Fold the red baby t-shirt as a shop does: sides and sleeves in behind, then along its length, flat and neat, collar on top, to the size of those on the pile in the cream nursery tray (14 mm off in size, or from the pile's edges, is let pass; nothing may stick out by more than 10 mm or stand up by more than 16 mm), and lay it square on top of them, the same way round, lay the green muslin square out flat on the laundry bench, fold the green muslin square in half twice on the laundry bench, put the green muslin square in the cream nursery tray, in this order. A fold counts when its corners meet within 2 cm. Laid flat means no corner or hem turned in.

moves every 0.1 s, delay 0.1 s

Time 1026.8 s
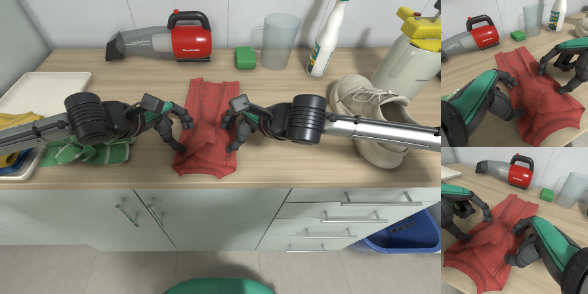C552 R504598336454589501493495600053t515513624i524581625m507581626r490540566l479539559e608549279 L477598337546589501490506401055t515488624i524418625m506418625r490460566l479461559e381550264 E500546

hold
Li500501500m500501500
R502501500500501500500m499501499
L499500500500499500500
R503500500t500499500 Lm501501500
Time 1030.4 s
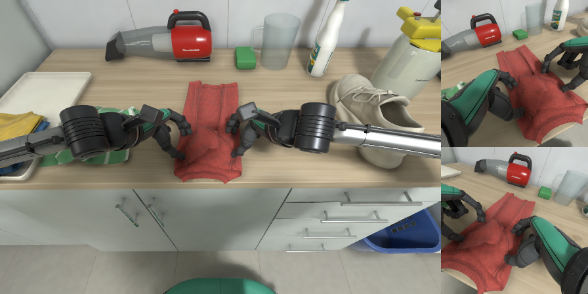C552 R507598333454589502494495600054t514512624i524581625m506581624r490540566l479539559e611549276 L476598332546589503495506400054t515488624i524419625m506418625r490460566l479461559e380550261 E500546

R500500497m499500501 L500500495
R500500497 L500500495500499500500
R500500498 L500500496
hold
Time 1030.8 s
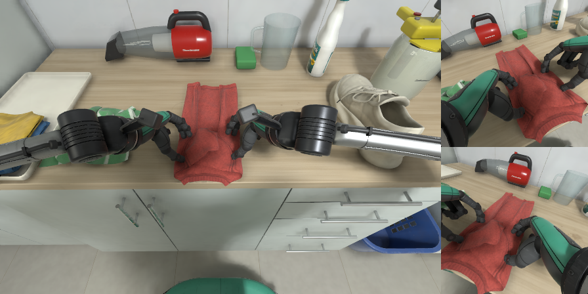C552 R507598332454589502494494600054t515512624i524581625m506582625r490540566l479539559e611549275 L476598330546589503495506400054t515488624i524419625m506418625r490460566l479461559e379550260 E500546

L500500499t500502500
Lt500502501
Rm500499500
Rt501500500
hold
R500500499i500501500m501500500 Lt500500499i500501500m500501500
R500497499 L500497500t500493499i500504500m500504499r500500498l500500499
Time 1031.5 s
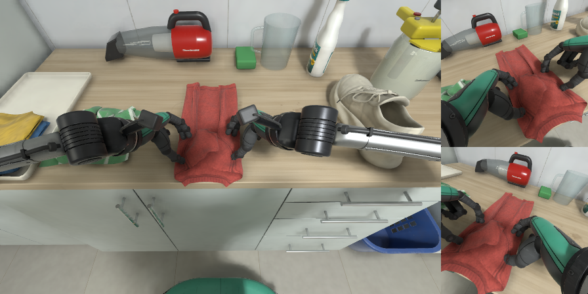C552 R507598331454589502494494600054t515512624i524581625m506581625r490540566l479539559e611549275 L476598329546589503496506400055t515489625i524419625m506418625r490460566l479461559e379549260 E500546

R500494500 L500494500t501485498i499508500m500508499r500500497l500500497
R500491500 L500492500t501484498i499509499m500509498
R500490500 L500490500t500490498m500506499r500500498
R500490500 L500490500t499500500i500500499m500501500l501500500
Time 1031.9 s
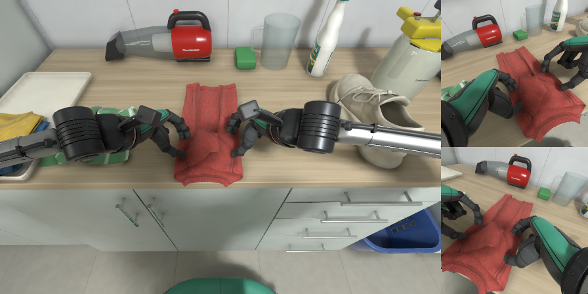C552 R507595331454589502494495600054t515512624i524582625m507581625r490540566l479539559e611549275 L476596329546589503496506400032t516474623i523427625m506427624r490460564l479461557e379549260 E500546

R500491500t500499500m499501500 L500490500t499510501i501494500m500494501r500500502l500500502
R500492500 L500492500t499514502i501490501m500491502
R500492501500499500500t499500500e500493502 L500493501t500512501m500492501
R499493506 L501493506499501501500r500500501l500500501
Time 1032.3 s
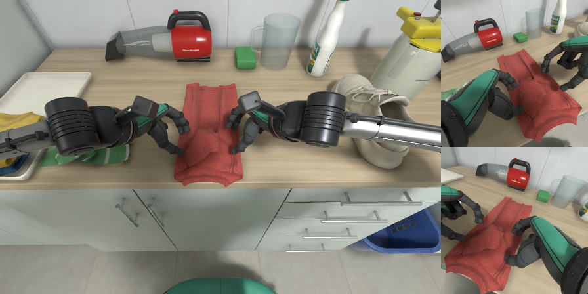C552 R507592331454589502494495600055t515512624i524582625m506582625r490540566l479539559e611547275 L476592329546589503496506400048t515484624i524421625m506421625r490460565l479461558e379547260 E500546

R499494512499499500500t500501500i500499500 L501494513t500502500i499500500m500499500l500500501
R499495520m500499500 L502495522499501500500i500501500
R498495528499499500500 L503495530499501500500m500501500
R498495535499499500500 L503495537499501500500e513500523
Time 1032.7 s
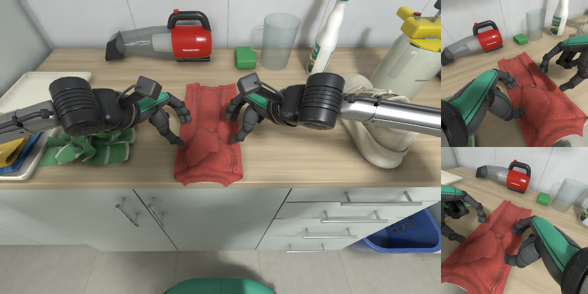C552 R507589338454589500492496600054t515512624i524581625m506582625r490540566l479539559e610545278 L477589336546589501494504400054t515488624i524419625m506419625r490460566l478461559e381548264 E500546

R498495540499499500500 L503495543499501500500t500499500
R498497544t500501500m500499500e481495519 L503496548499501500500m500501500
R497497546499499500500 L504497549499501500500
R498497545t500505500i500497500m500498500r500500499 L503497549499501500500t500499500i500501500
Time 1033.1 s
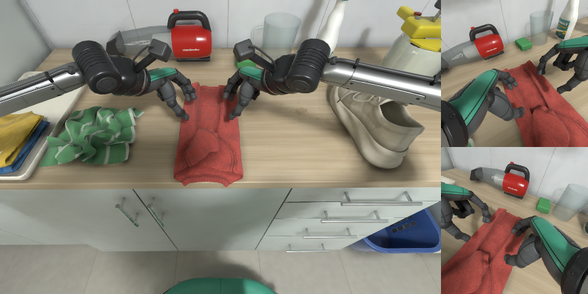C552 R506587356455589498490498599053t515513624i524581625m506581625r490540566l479539559e604544285 L478588356546589498492502400052t515487624i524420625m506419625r490460566l478461559e388548275 E500546

R498497544500500500500t500501500i500499500r500501500 L503498547
R498499540500500500500t500505500i500497500m500497500r500500499 L502498542500501500500t500495500i500503500m500502500
R499500536500500499500t500499500i499500500m501500500r500500501 L501500537t500499500i500501500m500501500
R500502534500500499500i500501500 L500502535
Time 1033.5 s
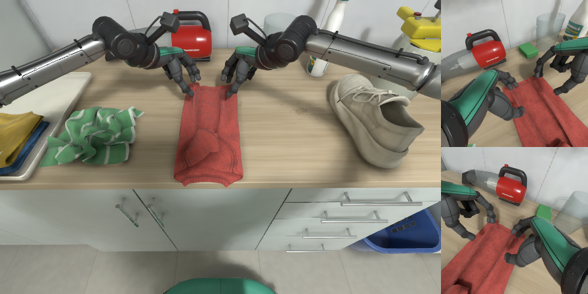C552 R505587374455589495489500599047t515516624i524579625m506578625r490540566l479539559e593543292 L479587375546589495490500401048t515485624i524421625m506421625r490460566l478461559e399549286 E500546

R500505532i500501500m500501500e477500512 L500505533i500499500
R501508527e479501510 L500508528
R501509522e482503507 L499509522
R500509513 L499509513
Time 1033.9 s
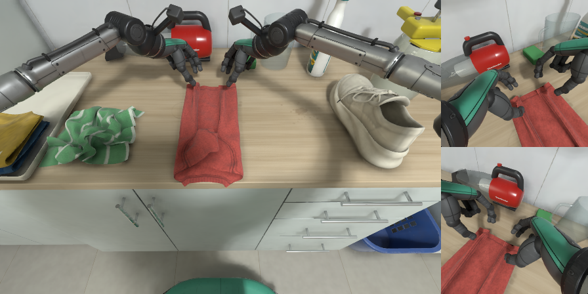C552 R505589387455589495489500599050t515515624i524579625m506579625r490540567l479539559e583543298 L479589388546589495490500401049t515485624i524421625m506421625r490460566l478461559e409550293 E500546

R500508505 L500508505
R500508501 L500508501
R500508501 L500508500
R500509501 L500508500
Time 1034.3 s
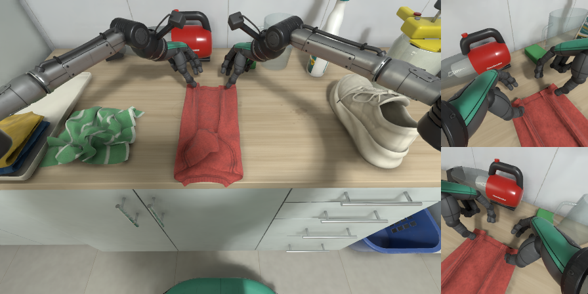C552 R504593390455589495489500599050t515514624i524579625m506579625r490540567l479539559e580545299 L479593391546589496490501400049t515485624i524421625m506421625r490460566l478461559e413551294 E500546

R500508501 L500508501
R500507500 L500508501
R500507500 L500507500
R501507500 L500506499
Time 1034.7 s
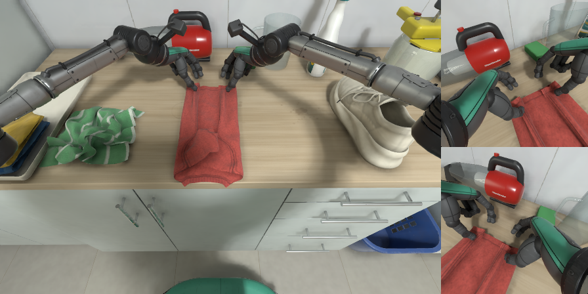C552 R504596390455589495489500599050t515514624i524579625m506579625r490540567l479539559e579547299 L479597391546589496490501400049t515485624i524421625m506421625r490460566l478461559e414553294 E500546

R500506499 L500506500
hold
R500502499
hold
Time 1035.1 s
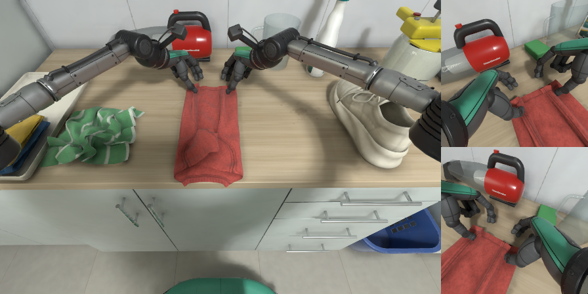C552 R505598390455589496489499599050t515514624i524579625m506579625r490540567l479539559e578548299 L479599391546589496490501400050t515486624i524421625m506421625r490460566l478461559e414554294 E500546

Lm500499500
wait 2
R500502498499500500500t500502500i500499500r500500499 L500501498499500501500t500497500i500501500m500501500e498496501
R500501497498500500500t500508499i500496499m500497499r500500498l500500499 L500501497t500491500i499504500m500504500r500500499l501500499
R500501496t501515498i499493499m500493499r500500497l501500497 L500501497499500500500t501485498i499507499m500507499r500500497l501500497
R500501496t501514498i499493499m500491499r500500497 L500501497t501485498i499508499m499508499
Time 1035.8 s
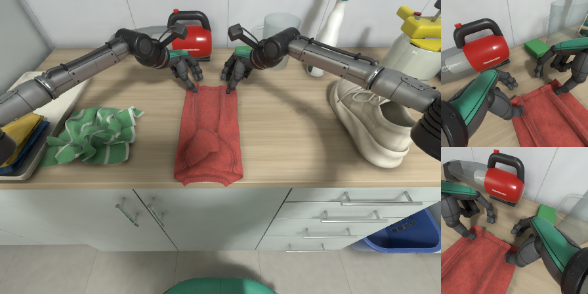C552 R505598390455589495489500599047t515517624i524578625m506580625r490540566l479539559e579548299 L479598391545589496490500400046t515483624i524422625m507421625r490460566l479461559e413552294 E500546

R500501497t501516496i499491499m500490498r500500497l501501497 L500500496t501483496i500510499m499510498r500500497l501500497
R500501497t500510498i500493499m500492499r500500497l501500498 L500500496t500490498i500508499m500508499r500500497l501500498
R501500496t500510498i500492499m499493499r500500497l500500498 L499500497t500490497i500508499m500508499r500500497l500500498
R501499496t500506499i500494500m499495500r500500497l500500498 L499500497i500506499m500506499r500500497l500500498
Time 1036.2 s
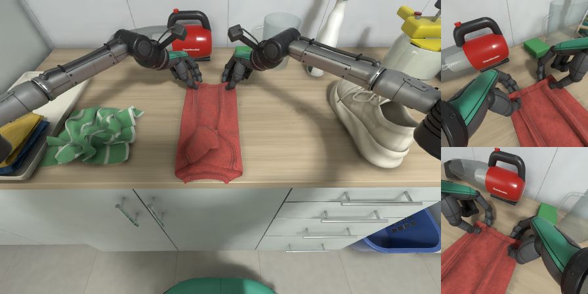C552 R505598388455589495489501599018t516535621i523568624m507569623r490540562l479540556e580548298 L479598389545589495490499400017t517464621i523433624m506432623r490460562l479461556e412553293 E500546

R500500497t500499501i500498501m500498501r500500497l500500498 L500499497t500494498i500505499m500506499r500500497l500500498
R500500497499500500500m500499501l500501498 L500499497t500495499i500505499m500505499l500499498
R500500497t499497502i500499500m500499501r500501498l500501498 L500500497t500495500m500504500r499499498l500499498
R500500497t500501500m500497500 L500500496t500495500i499504500m500504500
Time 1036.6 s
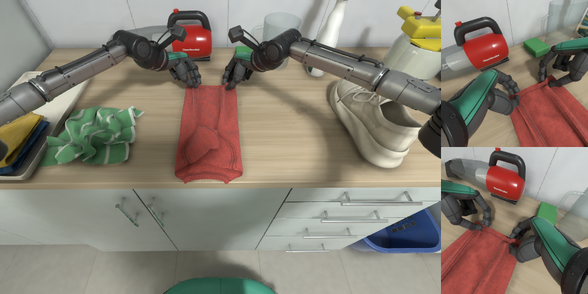C552 R505598387455589494489501599012t516537621i523564624m506565623r491540559l479540553e581548298 L479598388545589495490500400003t516458619i523440623m506439622r491460558l479461553e411553293 E500546

R500500496t500505499i500496499m500496499r499501498l500501499 L500500496t500495499i499504500m500504500l500499499
R500501496t500507498i500495499m500495499r499501499l500501499 L499500497t500494498i499505499m500505499r500499499
R501500497t500506498m500496499 L499500497499500500500t501492497i500507498m500506498l500499499
R501500497499500500500t500502500i500499500m500498500r500502499 L500500497r500498499l500499499
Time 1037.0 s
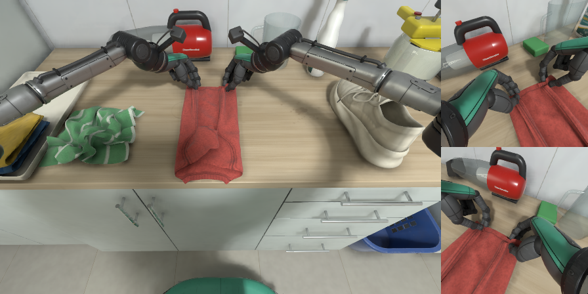C552 R505598385455589494489501599006t516540621i523560624m506561623r490541557l478541551e582548297 L479599386545589495490500400000t516456620i522442624m506442623r490459557l478459552e410553292 E500546

R500500497t500498502m500500501 L500499497m499506498
R500499497 L500500497t500491496i499507498
Rt500499501i500499501m500499501 L500500498t500490496r500499499
R500500499t500503499i500498500m500497500 Lm500505498
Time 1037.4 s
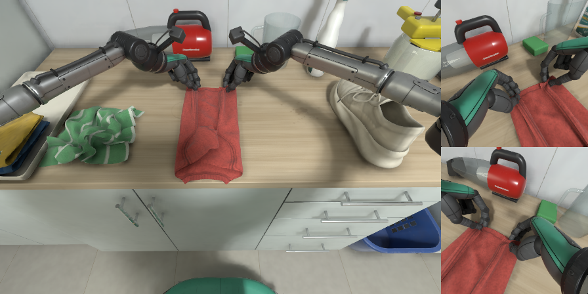C552 R505598384455589493489502599004t516541622i523559624m506560623r490543556l478542551e583548297 L479598385545589494490499400000t517456621i524443624m506444623r490458556l478458551e409553292 E500546

Rt500504499i500497500 Li498507498
Ri500497499m500497499
Rt500503499 Lt501489496i498508498m500506498
Rt500504499i500497500m500497500 Lt501489496
Li499508497
Rt500501500i500498500m500499500 Lt501488495i499509497m500506497
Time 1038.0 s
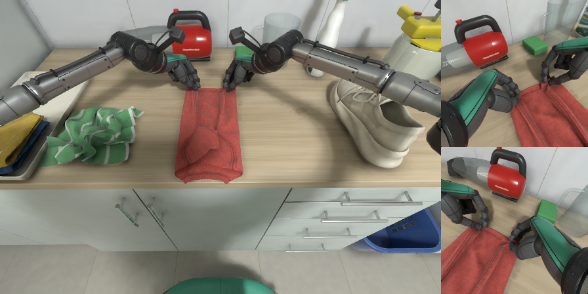C552 R505598384455589493489502599000t516543622i523557624m506557623r490543556l478542551e583548297 L479598385545589494490499400000t516456621i523443625m506445623r490457556l478458551e409553292 E500546

Rt500503499i499497499m500498499 Lt501487495
Rt500505499i499496499m500497499
Rt500505498
Rt500506498 Li498510496m499507497
R500499500t501508497i499495498m499495498 L500499499
R500497500 L500497499
R499495499t500505498i500496499m500497499 L500494499t501487494
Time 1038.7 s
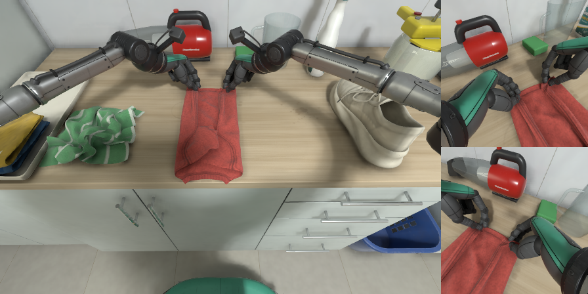C552 R505598384455589493489502599000t516543622i523556625m506556624r490543556l478542551e583548297 L479598385545589494490499400000t517456622i523443625m506446624r490457556l478458551e409553291 E500546

R499492498501500500500t500503499i500498499 L500492499
R500490498 L500490498501500500500
R500489498501500500500e504492499 L500488497
R500488497501500500500 L500487496
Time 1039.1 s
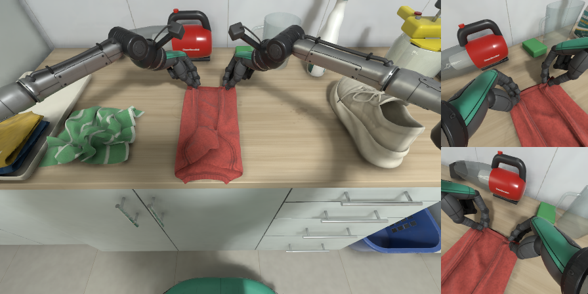C552 R505595383455589494489501599000t516543622i523556625m506556624r490543556l478542551e584547296 L479595384545589495490499400000t517456622i523443625m506446623r490457556l478458551e408552291 E500546

R499486496 L501486495
R500486494 L501485494
R500485493 L500484494
R500486494 L499486493
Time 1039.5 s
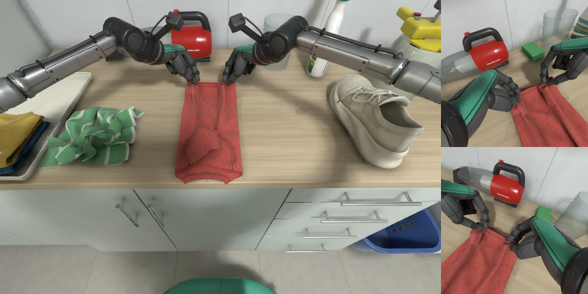C552 R505590382455589495489500599000t516543622i523556624m506556624r490543556l478542551e586544296 L479590382545589495490500400000t517456622i523443625m506447623r490457556l478458551e406550291 E500546

R500487494 L500488493
R500491495 L500492495
R500496498 L500496498
hold
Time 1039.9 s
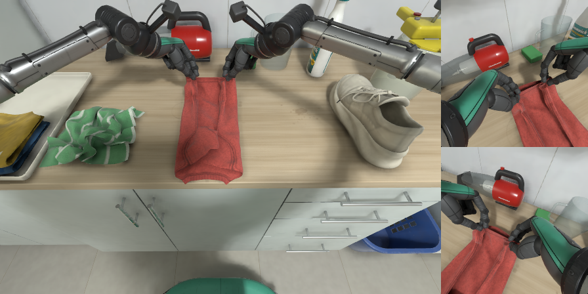C552 R505584379455589495489500599000t516543622i523556624m506556624r490543556l478542551e589542296 L479585380545589495490500400000t517456622i523443625m506447623r490457556l478458551e403548290 E500546

hold
hold
hold
R500494494501500500500 L500494494501500500500
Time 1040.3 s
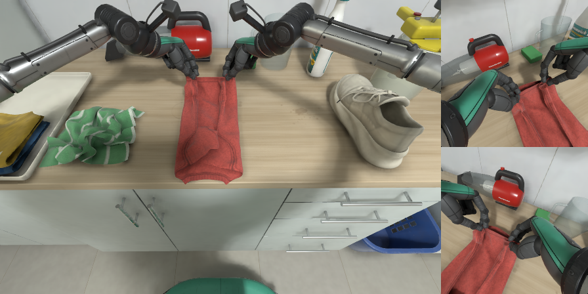C552 R505584379455589495489501599000t516543622i523556624m506556624r490543556l478542551e589542295 L479584380545589495490499400000t517456622i523443625m506447623r490457556l478458551e403548290 E500546

R501489488503500501500 L500489488503500500500
R501486485504500501500 L500486485504500500500
R500487483503500500500 L500487483503500499500e486494491
R500489483503500500500 L499489483503500499500
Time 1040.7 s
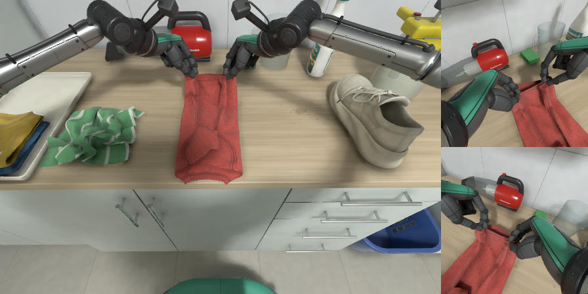C552 R505580375454589498489496599000t516543622i523556624m506555624r490543556l478542551e593541293 L479580375545589499490504401000t517455622i523443625m506447623r490457556l478458551e400547287 E500546

R500491484503499501500e512494493 L500491484503500500500
R500492485502499501500 L500493485502500500500
R500494486502500500500 L500494486502501499500
R500496489502500500500 L500497489502501499500
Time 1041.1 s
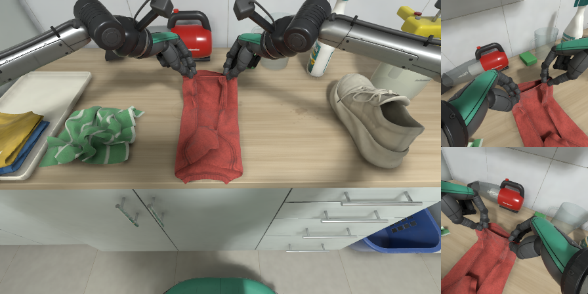C552 R505576368454589502489492599000t516543622i523556624m506555624r490543556l478542551e598539290 L479576368546589503491508401000t517455622i523443625m506447623r490457556l478458551e394545283 E500546

R500498492502500500500 L501498492
R500499496 L500499496501500500500
hold
hold
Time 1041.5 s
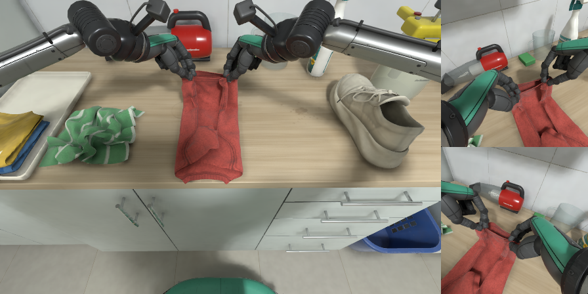C552 R505575365454589504489490599000t516543622i523556624m506555624r490543556l478542551e600539289 L479575366546588505490511401000t517455622i523443625m506447623r490457556l478458551e392546281 E500546

hold
hold
B496500500
B483500500
B468500500
